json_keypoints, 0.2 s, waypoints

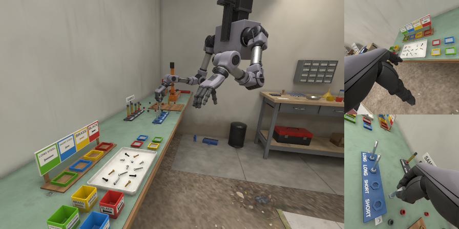R 490 -339 120, 0 -1 -100, 99 15 0, 3, tips 15 37 124, 21 56 125, 5 55 124, -12 42 57, -28 40 51. L 592 425 283, 0 0 -100, -100 0 0, 96, tips 15 12 123, 26 -105 124, 5 -106 125, -16 -106 122, -40 -102 103. Base. Camera 1080 1004 464, -45 -84 -31, -88 47 2
{"right": {"points": [490.2, -338.4, 240.0, 478.3, -341.1, 120.0, 501.5, -337.5, 119.9], "thumb": [14.8, 36.8, 123.8], "index": [21.2, 56.2, 125.2], "middle": [5.0, 54.5, 124.1], "ring": [-11.7, 42.2, 56.5], "little": [-27.6, 39.7, 51.4]}, "left": {"points": [592.5, 424.5, 402.6, 534.5, 424.6, 282.6, 650.5, 424.6, 282.6], "thumb": [15.0, 12.0, 123.1], "index": [25.9, -105.4, 124.4], "middle": [5.0, -106.2, 125.3], "ring": [-16.1, -106.3, 121.7], "little": [-39.7, -102.0, 103.2]}, "base": [0.0, 0.0, 0.000]}

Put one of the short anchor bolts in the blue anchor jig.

{"right": {"points": [499.2, -293.6, 237.0, 490.0, -297.5, 117.0, 508.3, -289.5, 117.0], "thumb": [15.8, 44.7, 121.9], "index": [20.7, 49.8, 123.0], "middle": [5.0, 53.6, 123.4], "ring": [-11.6, 42.8, 55.8], "little": [-27.3, 39.4, 51.2]}, "base": [0.1, -0.1, 0.000]}
